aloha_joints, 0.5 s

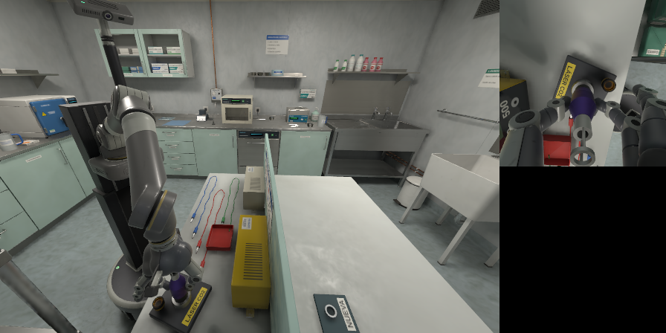R joints 9 58 -22 66 3 71 99, 709 -254 975, 0 0 -100, -88 -47 0, 36, tips 0 -31 175, 30 95 176, 0 29 177, -30 108 170. Torso joints 856. Base. Camera 1028 -416 1506, -42 78 -46, 88 48 1
[0.162, 1.008, -0.391, 1.155, 0.045, 1.231, 1.729, 0.24, 0.000, -0.031, 0.175, 0.030, 0.095, 0.176, 0.000, 0.029, 0.177, -0.030, 0.108, 0.170, 0.856, 0.000, 0.000, 0.000]

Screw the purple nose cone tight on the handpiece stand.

[0.114, 1.025, -0.483, 1.158, 0.130, 1.247, 2.060, 0.14, 0.000, -0.003, 0.164, 0.030, 0.095, 0.176, 0.000, -0.014, 0.157, -0.030, 0.108, 0.170, 0.856, 0.000, 0.000, 0.000]
